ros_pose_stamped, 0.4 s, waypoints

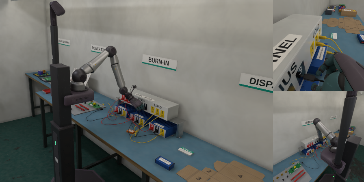R 539 -241 169, 57 -2 -82, -4 -100 0, 9, tips 14 30 124, 15 65 125, 7 43 69, -10 41 61, -21 39 57. Base. Camera -727 -1516 887, 65 70 -29, 74 -67 5
pose: {position: {x: 0.5389, y: -0.2413, z: 0.1694}, orientation: {x: 0.954, y: -0.018, z: 0.300, w: 0.004}}
gripper: {position: 0.0089}
thumb: {thumb_x: 0.0140, thumb_y: 0.0299, thumb_z: 0.1238}
index: {index_x: 0.0152, index_y: 0.0648, index_z: 0.1254}
middle: {middle_x: 0.0066, middle_y: 0.0428, middle_z: 0.0691}
ring: {ring_x: -0.0097, ring_y: 0.0408, ring_z: 0.0612}
little: {little_x: -0.0210, little_y: 0.0386, little_z: 0.0567}
base: {forward: 0.0000, left: 0.0000, turn_left: 0.000}

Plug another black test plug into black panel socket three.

pose: {position: {x: 0.5333, y: -0.2411, z: 0.1682}, orientation: {x: 0.952, y: 0.007, z: 0.304, w: -0.005}}
gripper: {position: 0.0083}
thumb: {thumb_x: 0.0150, thumb_y: 0.0299, thumb_z: 0.1248}
index: {index_x: 0.0151, index_y: 0.0639, index_z: 0.1252}
middle: {middle_x: 0.0066, middle_y: 0.0427, middle_z: 0.0718}
ring: {ring_x: -0.0097, ring_y: 0.0408, ring_z: 0.0649}
little: {little_x: -0.0213, little_y: 0.0388, little_z: 0.0600}
base: {forward: -0.0001, left: 0.0000, turn_left: 0.000}
